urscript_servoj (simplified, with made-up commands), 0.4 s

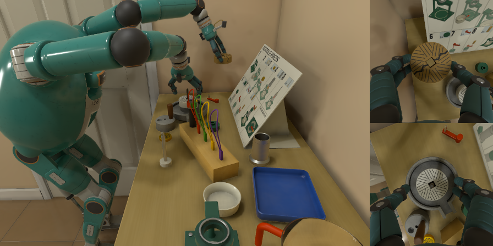R joints 118 49 -88 102 96 -54 96, 510 38 886, 12 39 -91, 95 -30 0, 88, tips 0 -53 145, 12 53 147, -12 51 147. L joints 145 -13 122 86 -84 -71 35, 671 177 997, 46 -8 -88, -20 -98 -1, 71, tips 0 44 145, 12 -45 147, -12 -44 147. Torso joints 401. Base. Camera 525 -936 1281, -3 87 -49, 100 0 -5
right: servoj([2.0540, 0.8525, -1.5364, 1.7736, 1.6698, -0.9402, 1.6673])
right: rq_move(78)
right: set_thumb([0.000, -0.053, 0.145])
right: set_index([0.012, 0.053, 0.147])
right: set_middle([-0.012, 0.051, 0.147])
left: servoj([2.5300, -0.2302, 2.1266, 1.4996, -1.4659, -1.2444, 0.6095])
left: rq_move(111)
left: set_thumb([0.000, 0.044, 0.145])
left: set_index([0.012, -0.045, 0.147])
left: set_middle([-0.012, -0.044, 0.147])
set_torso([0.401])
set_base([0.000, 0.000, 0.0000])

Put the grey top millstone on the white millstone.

right: servoj([2.1229, 0.9821, -1.4881, 1.8999, 1.7394, -0.9880, 1.6993])
right: rq_move(75)
right: set_thumb([0.000, -0.054, 0.145])
right: set_middle([-0.012, 0.052, 0.147])
left: servoj([2.5366, -0.2318, 2.1244, 1.5039, -1.4670, -1.2471, 0.6091])
left: rq_move(141)
left: set_thumb([0.000, 0.014, 0.139])
left: set_index([0.012, -0.019, 0.143])
left: set_middle([-0.012, -0.020, 0.143])
